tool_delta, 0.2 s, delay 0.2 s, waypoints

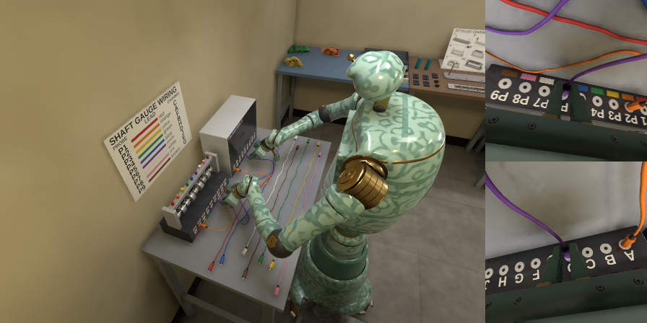R -2 967 1066, -60 76 24, -39 -2 -92, 13. L -135 967 766, -59 77 23, -38 -1 -92, 13. Base. Camera 1014, -3 68 73, 100 5 0

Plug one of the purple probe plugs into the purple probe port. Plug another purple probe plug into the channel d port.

R488500515500500500487 L488500514500499499487 B500500500
